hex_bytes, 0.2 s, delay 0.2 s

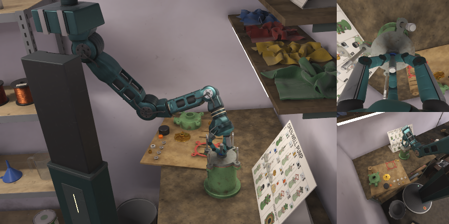R 151 848 1213, 0 100 0, -50 0 87, 12, tips 0 -15 151, 12 7 150, -12 7 150. Base. Camera 1041, -4 47 88, 100 8 0

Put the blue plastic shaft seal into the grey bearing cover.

80B80677B800800800E258007EF80380F8018007F180E7FF800800800
